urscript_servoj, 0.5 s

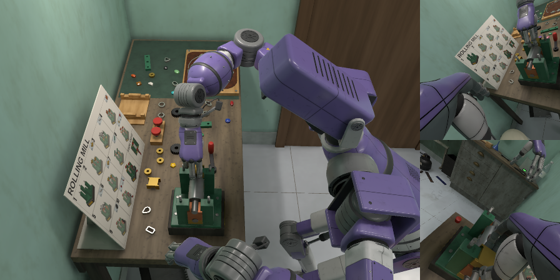R joints 133 43 -94 104 119 -59 -36, 475 -43 174, -1 1 -100, -2 100 1, 29, tips 15 25 124, 23 69 125, 6 69 125, -10 43 56. L joints 132 84 -72 113 107 -78 -7, 448 310 272, 0 0 -100, -77 64 0, 96, tips 15 12 123, 21 -106 124, 4 -106 125, -13 -107 122. Torso joints 318. Base. Camera 407 672 1095, 3 -67 -74, -100 -3 -1
servoj([2.3213, 0.7560, -1.6437, 1.8209, 2.0685, -1.0322, -0.6263]) # right
rq_move(178) # right
set_thumb([0.015, 0.025, 0.124]) # right
set_index([0.023, 0.069, 0.125]) # right
set_middle([0.006, 0.069, 0.125]) # right
set_ring([-0.010, 0.043, 0.056]) # right
servoj([2.3115, 1.4688, -1.2479, 1.9721, 1.8719, -1.3600, -0.1286]) # left
rq_move(0) # left
set_thumb([0.015, 0.012, 0.123]) # left
set_index([0.021, -0.106, 0.124]) # left
set_middle([0.004, -0.106, 0.125]) # left
set_ring([-0.013, -0.107, 0.122]) # left
set_torso([0.318])
set_base([0.000, 0.000, 0.0000])

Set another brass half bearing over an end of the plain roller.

servoj([2.3212, 0.7548, -1.6453, 1.8204, 2.0665, -1.0330, -0.6256]) # right
rq_move(143) # right
set_thumb([0.015, 0.018, 0.124]) # right
set_index([0.023, 0.078, 0.125]) # right
set_middle([0.006, 0.078, 0.125]) # right
set_ring([-0.010, 0.041, 0.060]) # right
